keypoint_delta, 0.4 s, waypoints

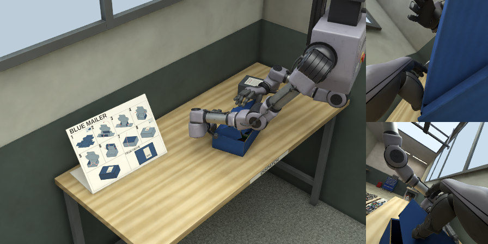R 292 1263 1884, -46 64 -61, -57 -74 -35, 90, tips 17 -5 124, 25 99 125, 5 99 125, -16 100 122, -39 98 106. L 162 1393 1934, 28 81 51, -40 58 -71, 90, tips 15 6 124, 25 -99 125, 5 -99 125, -15 -99 121, -38 -94 107. Base. Camera 1451, -1 58 82, 100 1 0

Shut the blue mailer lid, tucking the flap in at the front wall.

R502511500492490495508509504t498509500i499492500m500493500r501494500l501495503 L500500500498502497502497503t500501500m500500500r500501500l500497499
